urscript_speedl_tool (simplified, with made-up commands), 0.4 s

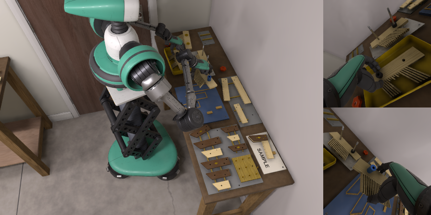R 175 1038 974, 6 100 -3, 91 -4 40, 83, tips 15 -2 124, 24 95 125, 6 96 125, -10 43 56, -22 42 51. L 57 1151 1288, 0 100 -1, -98 0 -21, 32, tips 15 -23 124, 24 -71 125, 6 -70 125, -10 -40 66, -22 -39 60. Base. Camera 2033, -3 81 59, 100 4 0

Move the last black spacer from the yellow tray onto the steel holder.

right: speedl(in_tool([0.000, 0.000, 0.000, 0.00, 0.00, 0.00]), a=5)
right: rq_move(75)
right: set_thumb([0.000, 0.000, 0.000])
right: set_index([0.000, 0.000, 0.000])
right: set_middle([0.000, 0.000, 0.000])
right: set_ring([0.000, 0.000, 0.000])
right: set_little([0.000, 0.000, 0.000])
left: speedl(in_tool([0.000, 0.000, 0.000, 0.00, 0.00, 0.00]), a=5)
left: rq_move(202)
left: set_thumb([0.000, -0.006, 0.000])
left: set_index([0.000, 0.005, 0.000])
left: set_middle([0.000, 0.011, 0.000])
left: set_ring([0.000, 0.000, 0.000])
left: set_little([0.000, 0.000, 0.000])
set_base([0.000, 0.000, 0.000])
